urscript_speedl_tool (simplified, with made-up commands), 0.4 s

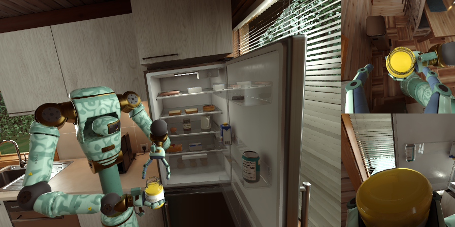R -72 372 467, 100 0 7, -7 0 100, 30, tips 0 -25 95, 0 16 94. L -87 307 481, -13 79 -60, -98 0 21, 74, tips 0 43 97, 0 -43 97. Camera 1661, -2 20 98, 99 12 0

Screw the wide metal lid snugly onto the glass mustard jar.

right: speedl(in_tool([0.000, 0.000, 0.000, 0.00, 0.00, 0.00]), a=5)
right: rq_move(210)
right: set_thumb([0.000, 0.000, 0.000])
right: set_index([0.000, 0.000, 0.000])
left: speedl(in_tool([0.036, -0.116, -0.205, 0.46, -0.02, -0.58]), a=5)
left: rq_move(27)
left: set_thumb([0.000, 0.000, 0.000])
left: set_index([0.000, 0.000, 0.000])
